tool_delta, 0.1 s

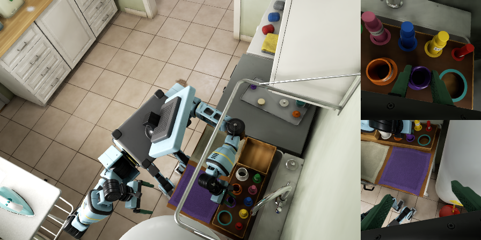R -343 1279 306, 58 82 0, 0 0 -100, 110. L 27 1495 333, 51 82 -26, -45 0 -89, 35. Base. Camera 1596, -14 87 48, 99 16 0

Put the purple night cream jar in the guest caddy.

R500500500 L499499502500500500496 B500500500
